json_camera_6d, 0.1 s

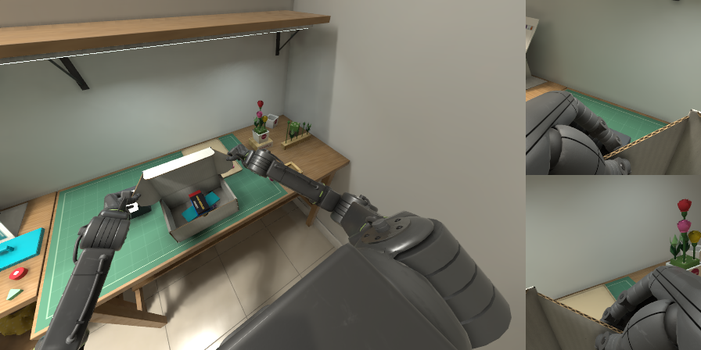R -133 -68 683, -77 28 57, 15 -79 60, 0, tips 13 34 104, 19 44 105, 5 44 105, -8 34 48, -18 34 43. L -407 65 560, 13 -15 98, 96 25 -9, 0, tips 13 -34 103, 16 -44 105, 3 -44 105, -10 -44 101, -23 -41 92. Base. Head -33 47. Camera 662, 0 -68 -73
{"right": {"position": [-0.133, -0.068, 0.683], "rotation": [-0.616, -0.545, -0.569, 0.148, -0.789, 0.596], "gripper": 0.000, "thumb": [0.013, 0.034, 0.104], "index": [0.019, 0.044, 0.105], "middle": [0.005, 0.044, 0.105], "ring": [-0.008, 0.034, 0.048], "little": [-0.018, 0.034, 0.043]}, "left": {"position": [-0.407, 0.065, 0.560], "rotation": [0.232, -0.956, -0.180, 0.964, 0.251, -0.089], "gripper": 0.000, "thumb": [0.013, -0.034, 0.103], "index": [0.016, -0.044, 0.105], "middle": [0.003, -0.044, 0.105], "ring": [-0.010, -0.044, 0.101], "little": [-0.023, -0.041, 0.092]}, "base": [0.000, 0.000, 0.000], "head": [-0.580, 0.821]}

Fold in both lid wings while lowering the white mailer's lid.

{"right": {"position": [-0.140, -0.045, 0.672], "rotation": [-0.592, -0.584, -0.556, 0.245, -0.787, 0.567], "gripper": 0.000, "thumb": [0.016, 0.053, 0.096], "index": [0.017, 0.034, 0.101], "middle": [0.005, 0.035, 0.100], "ring": [-0.008, 0.035, 0.048], "little": [-0.018, 0.034, 0.043]}, "left": {"position": [-0.382, 0.072, 0.563], "rotation": [0.191, -0.960, -0.204, 0.981, 0.196, -0.004], "gripper": 0.000, "thumb": [0.015, -0.051, 0.096], "index": [0.016, -0.033, 0.100], "middle": [0.004, -0.039, 0.102], "ring": [-0.010, -0.043, 0.101], "little": [-0.023, -0.041, 0.092]}, "base": [0.000, 0.000, 0.000], "head": [-0.578, 0.820]}
